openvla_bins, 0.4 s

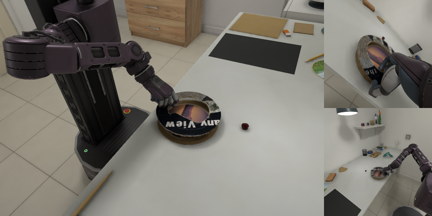R 8 -9 762, 7 73 68, 88 28 -38, 21, tips 14 16 91, 14 61 92, 5 38 53, -9 36 47, -18 35 43. Camera 547, -6 -73 -68

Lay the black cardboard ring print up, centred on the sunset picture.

125 132 125 128 128 128 19 128 128 128 128 128 128 128 128 128 128 128 128 128 128 128
